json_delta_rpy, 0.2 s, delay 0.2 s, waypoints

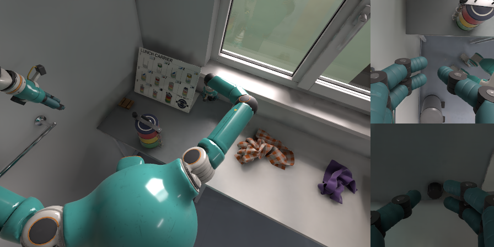R 491 -588 63, 19 -24 -95, 77 63 -1, 26, tips 0 -22 145, 12 21 147, -12 21 147. L 385 138 474, 22 -23 -95, -78 -62 -3, 12, tips 0 15 145, 12 -14 147, -12 -14 147. Base. Camera -151 -88 997, 47 -24 -85, -41 -91 4

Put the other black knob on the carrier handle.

{"right": {"position": {"x": 17.3, "y": -15.1, "z": -35.3}, "rotation": {"roll": -0.1, "pitch": 0.2, "yaw": -0.3}, "grip": 0.29, "thumb": {"thumb_x": 0.0, "thumb_y": -4.5, "thumb_z": 0.0}, "index": {"index_x": 0.0, "index_y": 4.5, "index_z": 0.0}, "middle": {"middle_x": 0.0, "middle_y": 4.5, "middle_z": 0.0}}, "left": {"position": {"x": 0.3, "y": 0.1, "z": -0.2}, "rotation": {"roll": -0.3, "pitch": 0.9, "yaw": 0.0}, "grip": 0.09, "thumb": {"thumb_x": 0.0, "thumb_y": -0.4, "thumb_z": -0.1}, "index": {"index_x": 0.0, "index_y": -0.3, "index_z": 0.1}, "middle": {"middle_x": 0.0, "middle_y": 0.2, "middle_z": -0.7}}, "base": {"forward": 0.0, "left": -0.2, "turn_left": 0.1}}
